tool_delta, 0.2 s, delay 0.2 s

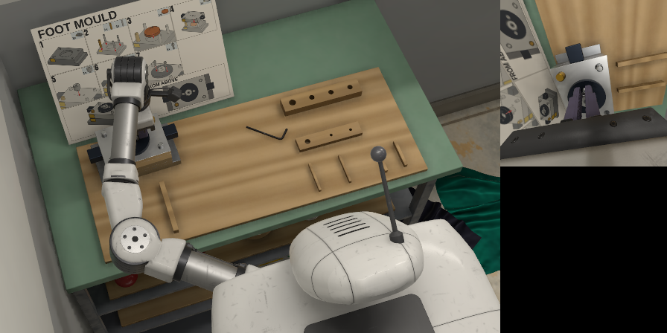R -237 1563 952, 0 100 0, 34 0 -94, 8. Base. Camera 1684, 0 88 48, 100 -1 0

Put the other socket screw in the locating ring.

R500500510500500500492 B500500500
